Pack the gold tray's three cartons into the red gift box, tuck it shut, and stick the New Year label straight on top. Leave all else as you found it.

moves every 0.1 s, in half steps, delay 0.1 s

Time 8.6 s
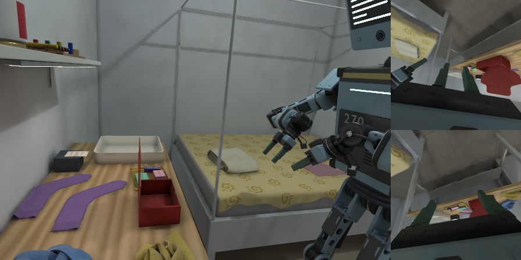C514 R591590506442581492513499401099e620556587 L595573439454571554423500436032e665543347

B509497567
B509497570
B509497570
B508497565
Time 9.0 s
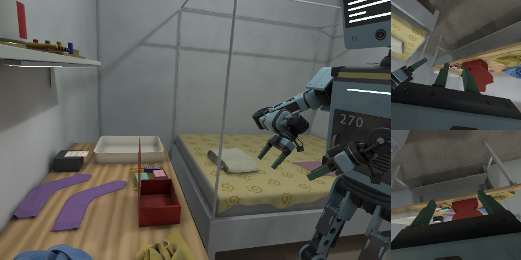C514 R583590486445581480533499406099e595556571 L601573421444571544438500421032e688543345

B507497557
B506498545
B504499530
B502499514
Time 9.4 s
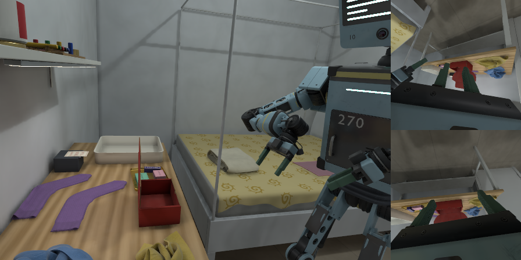C514 R580590471448581473546499411099e580556557 L607573410439571535450500413032e704543347

B503498503
B508494499
B516489500
B524483501
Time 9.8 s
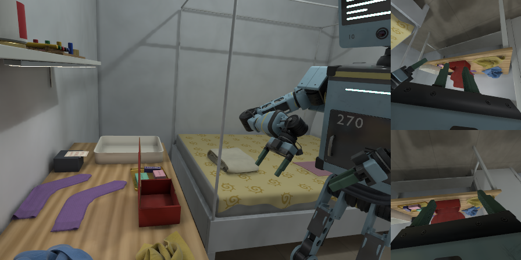C514 R577590471448581473546500411099e575556557 L604573410438570535450500413032e700543347

B530478502
B536474503
B541471503
B546469503
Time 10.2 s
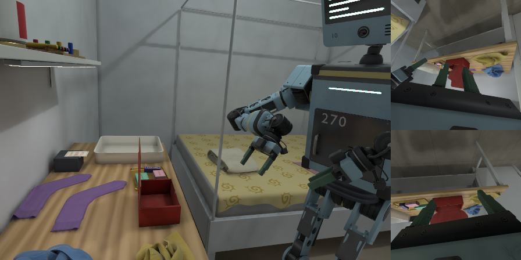C514 R558590471448581472547499412099e556556557 L586573410438571534451500413032e683543348

B549466503
B552464504
B553463504
B552463503
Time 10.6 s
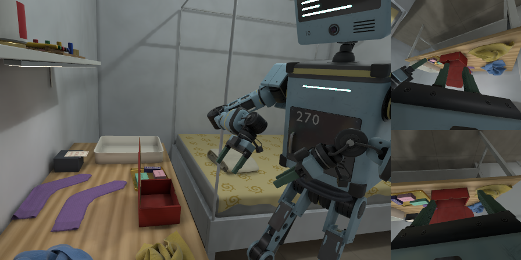C514 R531590470449581472548499412099e528556556 L559573410438571534452500412032e657543349

B551464503
B550466503
B547467503
B543470503
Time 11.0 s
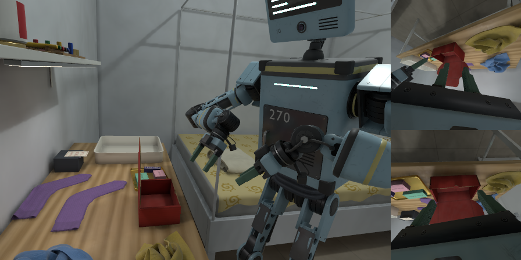C514 R505590470449581471549499413099e501556556 L533573409438571533453500412032e632543350

B539473503
B533477502
B527481502
B520486501
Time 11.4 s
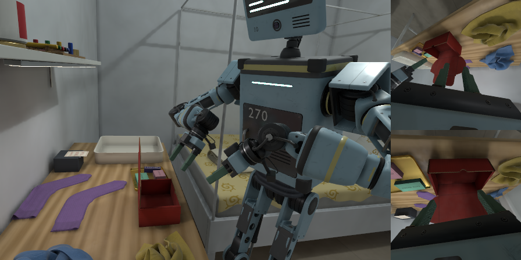C514 R487590469449581471549499413099e483556555 L515573409438571533453500412032e615543350

B512491501
B505496500
hold
hold
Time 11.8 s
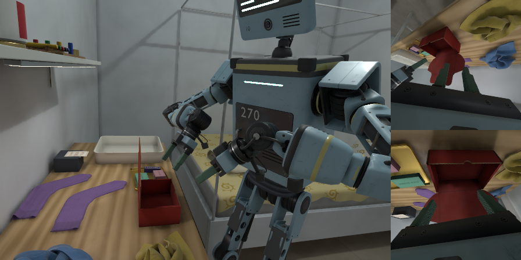C514 R483590469449581471549499413099e479556555 L512573409437571533453500412032e611543350

hold
hold
hold
hold
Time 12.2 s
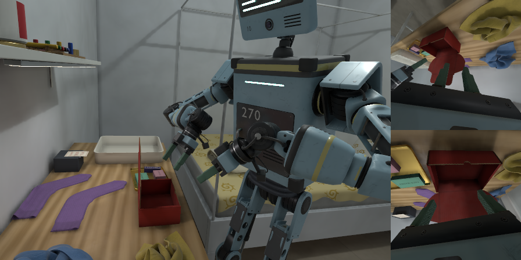C514 R483590469449581471549499413099e479556555 L512573409437571533453500411032e611543350

hold
R485504516500516500500
R469508536500532498500
R460512560500544498500
R460514578498552498500
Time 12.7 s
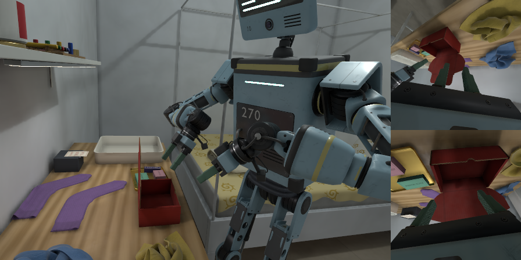C514 R479591474446582479535499406099e480556558 L512573409437571533453500411032e611543350

R464516586498556498500
R468516585499556496500e511484541
R468516579499556496500e507484533
R469516574500556498500
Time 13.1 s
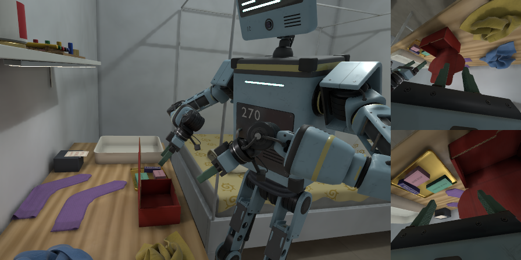C514 R471595492444583501494497400099e483553567 L512573409437571533453500411032e611543350

R473518572500556498500
R476518567498556498500
R475520565499556496500
R476520560499556496500
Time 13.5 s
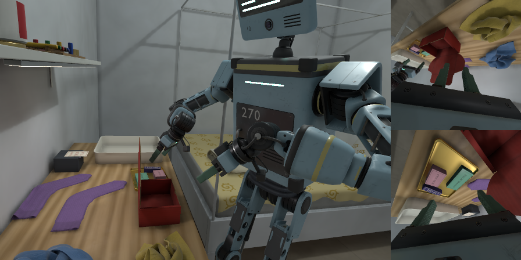C514 R465599507451584523453497412099e485552572 L512573409437571533453500411032e611543350

R478520558500556498500
R480520556500556498500e505494511
R481520553497556497500
R481520551497556497500
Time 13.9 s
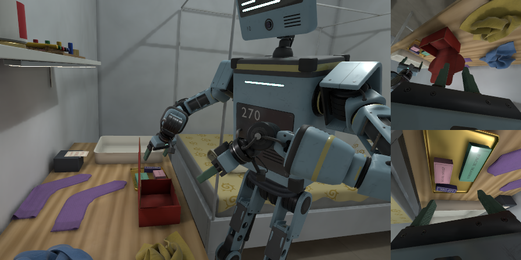C514 R460603520466585540421498439099e487551575 L512573409437571533453500411032e611543350

R483520551499556496500
R482518549500554498500
R486516540500544498500
R490512531500532498500
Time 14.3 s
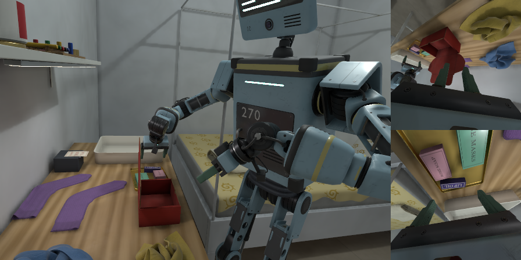C514 R456608531487586549403500476099e488551577 L512573409437571533453500411032e611543350

R495506515500518500500
R497502505
hold
R500500500
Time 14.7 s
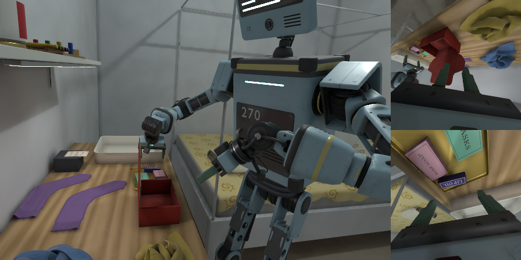C514 R455609534493586550401500487099e488552577 L512573409437571533453500411032e611543350

R500504500
R503524503
R505544505
R506554507
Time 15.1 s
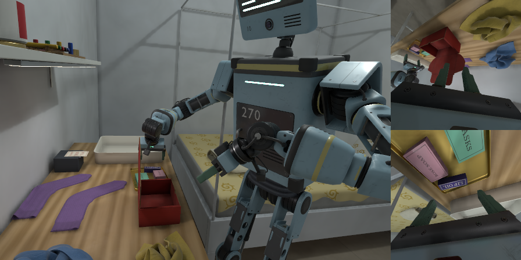C514 R455614534493586550401500487099e489553577 L512573409437571533453500411032e611543350

R502552508
R500542510
R501534512498498500500e503500503
R499528515
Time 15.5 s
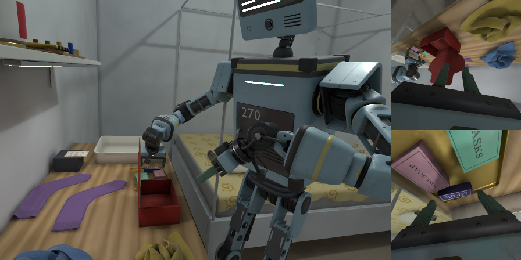C514 R456623536493586550401500486099e491555577 L512573409437571533453500411032e611543350

R497524515
R498514509
hold
hold
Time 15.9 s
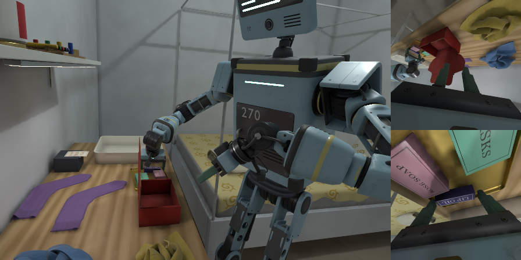C514 R455627539493587549401500486099e492555577 L512573409437571533453500411032e611543350

R500500500500500500497
hold
R500500500500500500497
hold
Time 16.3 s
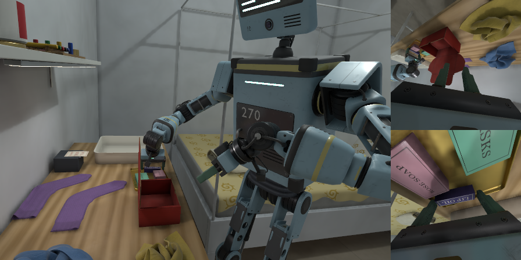C514 R455627539493587549401500486093e492555577 L512573409437571533453500411032e611543350

R500500500500500500497
hold
R500500500500500500497
hold
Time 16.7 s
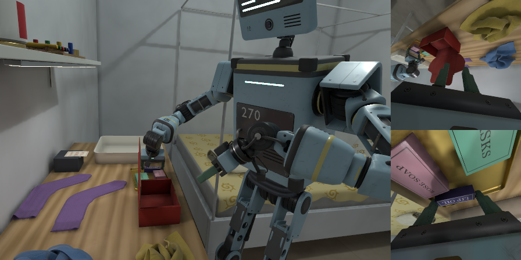C514 R455627538493587549401500486087e492555577 L512573409437571533453500411032e611543350

R500500500500500500497
hold
R500500500500500500497
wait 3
R500472500500498500500
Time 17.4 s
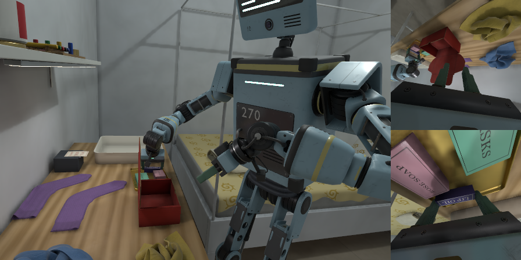C514 R455627538493587549401500486084e492555577 L512573409437571533453500411032e611543350

R500440498500494500500
R499420496500490500500
R503418493500486500500
R507432476502472500500
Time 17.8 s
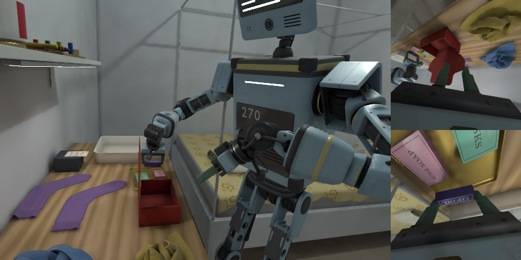C514 R455614538490587549402500480084e490548581 L512573409437571533453500411032e611543350

R511454459502458500500
R515476446500450498500
R517488439500446498500e490508484
R518494435500444500500e489512480
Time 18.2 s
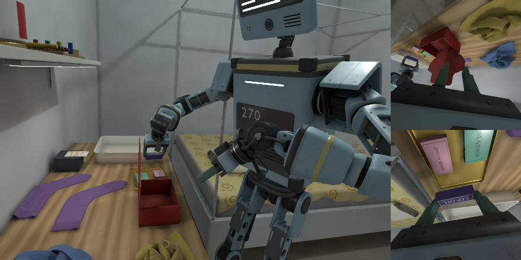C514 R458605529476587543413500451084e488548579 L512573409437571533453500411032e611543350

R518496433500444500500e491514479
R518494433500444500500e493514479
R517494431500442500500e493514477
R518496424500442500500e492516471
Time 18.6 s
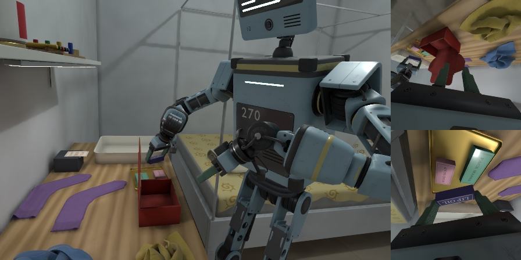C514 R462604514459587529441500419084e486551575 L512573409437571533453500411032e611543350

R518498416500444500500e489522461
R516498404500448500500e486528448
R515502392500450498500e483532434
R508502388500458500500e483532424
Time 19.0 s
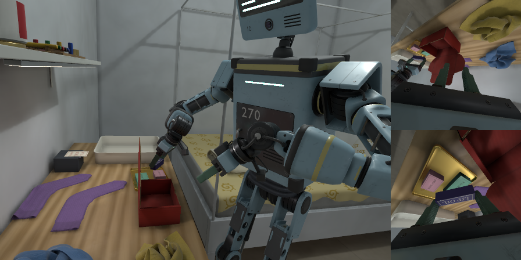C514 R466603495451587511479500402084e483557564 L512573409437571533453500411032e611543350

R504504387500466500500e485532415
R504506387500472500500e488526410
R502506389500474500500
R502504387498472500500
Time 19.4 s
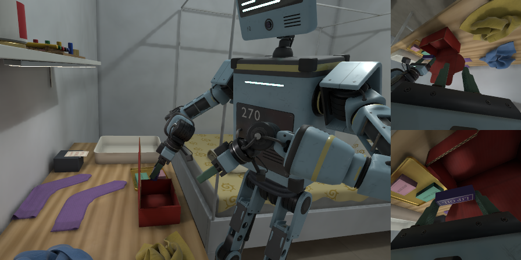C514 R467604470450586499504501400084e481563544 L512573409437571533453500411032e611543350

R503508391500472498500
R503506409500478498500
R503502432498482500500
R502502463
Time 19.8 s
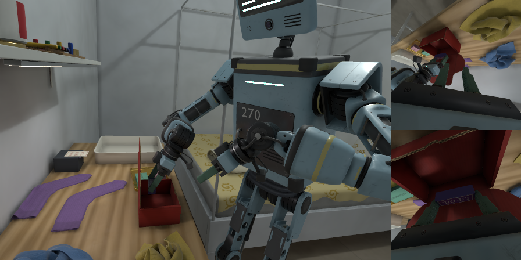C514 R468605449451587490522501402084e481565529 L512573409437571533453500411032e611543350

R499500488
hold
hold
R492524500e498500502
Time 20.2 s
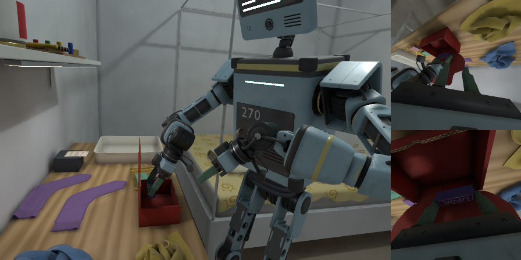C514 R468605446451586488525500403084e481565528 L512573409437571533453500411032e611543350

R485550497
R483562498
R487562497
R491558498
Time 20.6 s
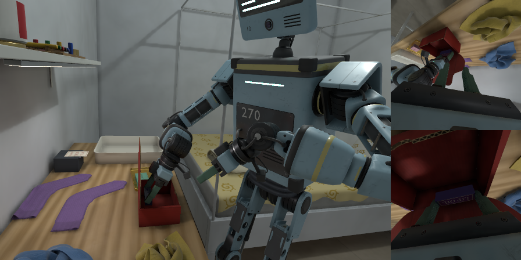C514 R465616445451586488525500403084e483567529 L512573409437571533453500411032e611543350

R498552500
R500538500
R502528500500500500508
R500514500
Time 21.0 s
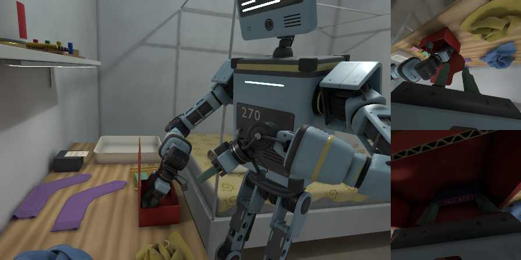C514 R464626445451586488525500403084e485570528 L512573409437571533453500411032e611543350

hold
hold
hold
hold
R504472501e488488501
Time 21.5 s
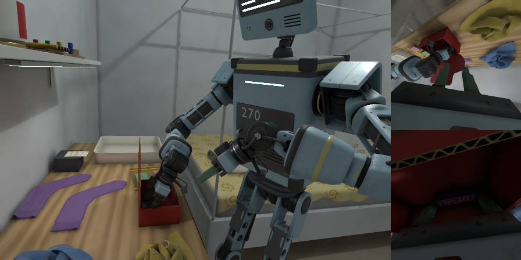C514 R464627445451586488525500403092e485570528 L512573409437571533453500411032e611543350

R509444502e482480502
R511428502
R513428505500500500497
R512432518
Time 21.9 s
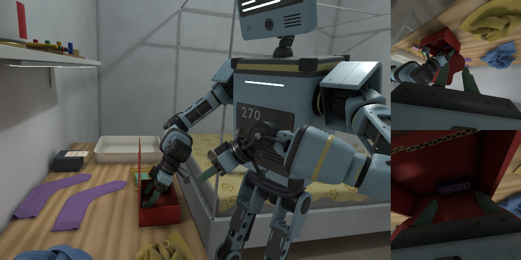C514 R467613445451586487525500403090e482566529 L512573409437571533453500411032e611543350

R510438537
R512460573502498500500
R512482608e492474604
R512494626e499464625
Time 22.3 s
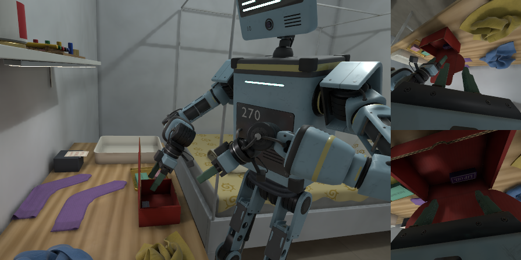C514 R469604460451586487526500403089e480562543 L512573409437571533453500412032e611543350

R510494629500498500500
R510496627
R510498627500498500500
R505502626500496500500
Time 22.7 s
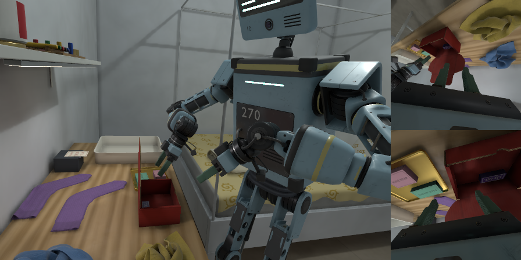C514 R471603488451586486527500404089e483550572 L512573409437571533453500412032e611543350

R500510623
R495522618502494500500
R489528609502492500500
R489528590500492500500
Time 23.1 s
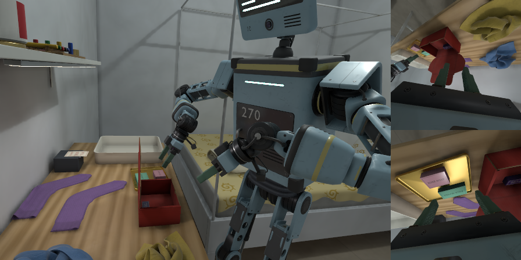C514 R470607513452586484532500405089e491527592 L512573409437571533453500412032e611543350

R490522566500494500500
R494512536
R498504511
hold
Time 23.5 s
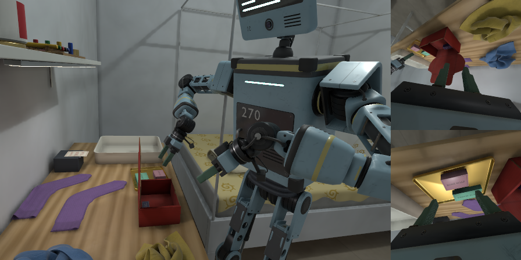C514 R469610522453586483534500406089e494518596 L512573409437571533453500411032e611543350

hold
R500522498
R499544496
R497554495
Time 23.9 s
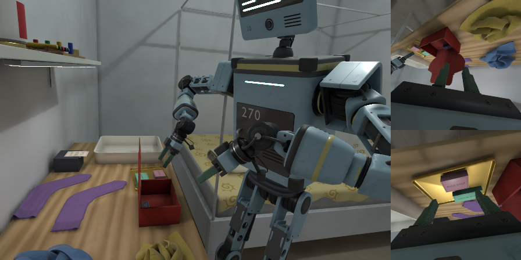C514 R469615522453586483534500406089e493523595 L512573409437571533453500411032e611543350

R492548493
R490540494
R489532496
R489528496
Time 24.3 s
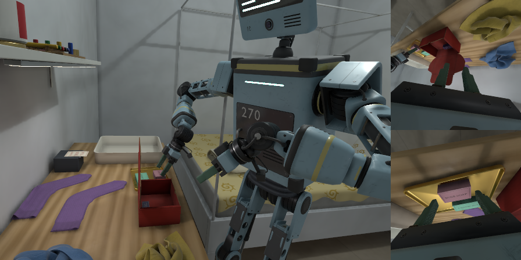C514 R467623520453586483534500406089e493530592 L512573409437571533453500411032e611543350

R489524496
R493514495
hold
hold
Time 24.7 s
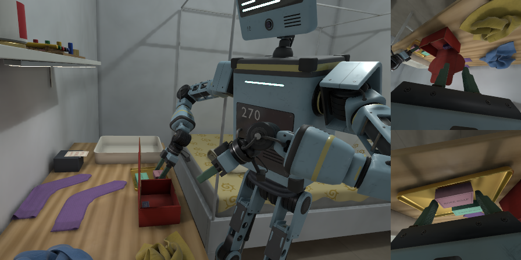C514 R465627520453586483534500406089e492533591 L512573409437571533453500411032e611543350

R500500500500500500497
hold
R500500500500500500497
hold
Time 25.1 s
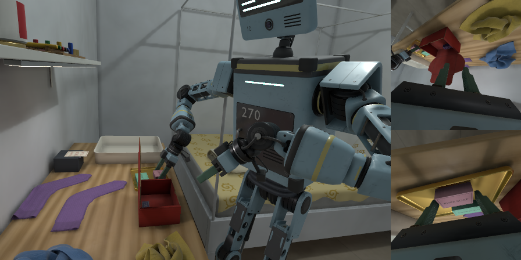C514 R465627520453586483534500406083e492533591 L512573409437571533453500411032e611543350

R500500500500500500497
hold
R500500500500500500497
hold
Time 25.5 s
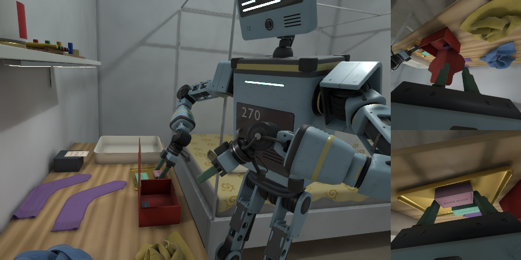C514 R465627520453586483534500406077e492533591 L512573409437571533453500411032e611543350

R500500500500500500497
hold
R500500500500500500497
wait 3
R500472500
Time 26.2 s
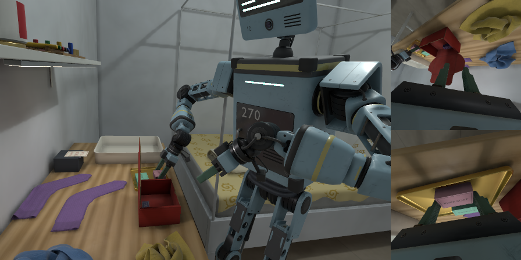C514 R465627520453586483534500406075e492533591 L512573409437571533453500411032e611543350

R500442500
R500422498
R502418489500502498500
R505428460500504500500
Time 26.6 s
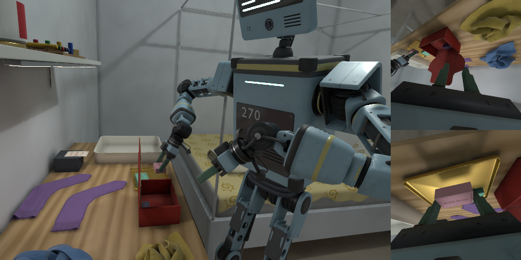C514 R466612519453587483534500406075e492523594 L512573409437571533453500411032e611543350

R509446428500506500500
R513468403500508500500e465584444
R516482394500508500500
R519492391500506500500
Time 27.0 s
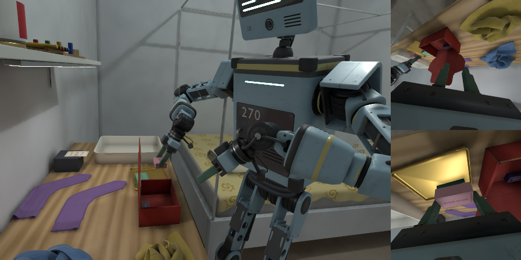C514 R468604500452587486529500404075e486538583 L512573409437571533453500411032e611543350

R521500393500504500500
R522502395
R523504399
R525506398500502500500e490560388
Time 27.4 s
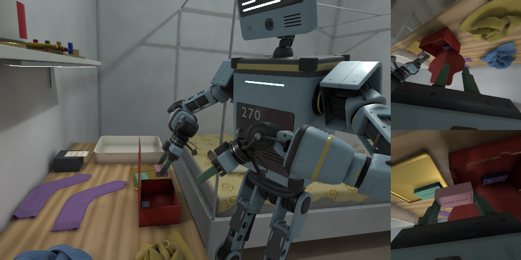C514 R473604478452587487527500404075e482558561 L512573409437571533453500411032e611543350

R525506398e493548387
R524506396e502540387
R523504399e509532394
R520504416498502500500e511522410
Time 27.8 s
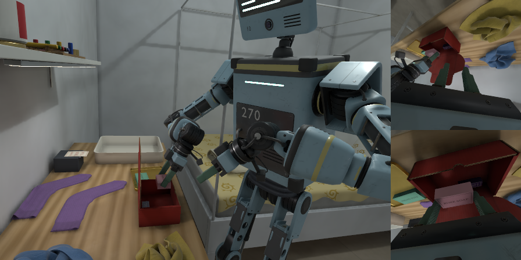C514 R478605456452587488526500403075e482567536 L512573409437571533454500411032e611543350

R515504437e508512435
R509502467
hold
R500500500
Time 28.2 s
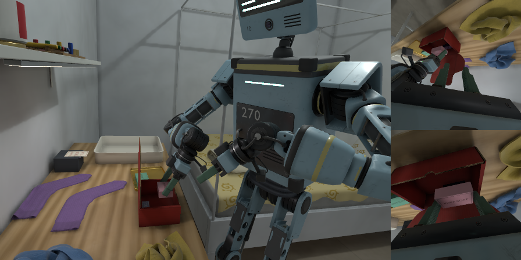C514 R481606447451587488525500403075e484568527 L512573409437571533453500411032e611543350

hold
R498504500
R492524500500498500500
R485546497
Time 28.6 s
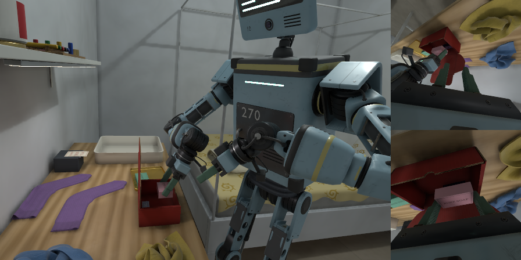C514 R480608447452587487525500403075e484569528 L512573409437571533453500411032e611543350

R485558497500498500500
R489560498500498500500
R494558499
R498550498e509508502
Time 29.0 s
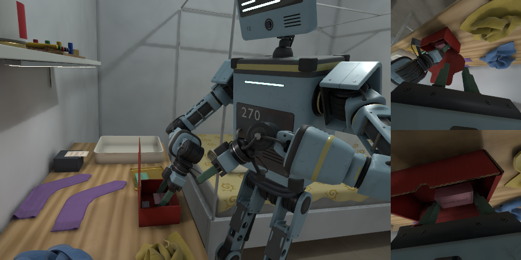C514 R477621447452587487526500403075e487572529 L512573409437571533453500411032e611543350

R500538500
R500524500500500500507
R500514500
R500504500
